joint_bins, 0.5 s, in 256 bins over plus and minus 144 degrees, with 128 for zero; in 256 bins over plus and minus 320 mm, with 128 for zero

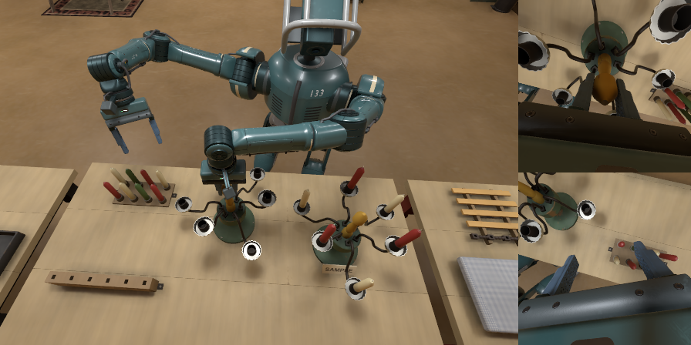R joints 134 67 -113 90 -63 85 -23, 484 -356 313, 30 31 -90, 72 -70 0, 85. L joints 114 -8 -102 54 -62 92 84, 496 -81 244, 0 0 -100, 41 -91 0, 31. Torso joints 337. Base. Camera 781 126 846, -52 -20 -83, -38 93 1

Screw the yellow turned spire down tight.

128 128 128 128 128 128 128 197 125 128 133 128 123 131 74 57 128 128 128 128
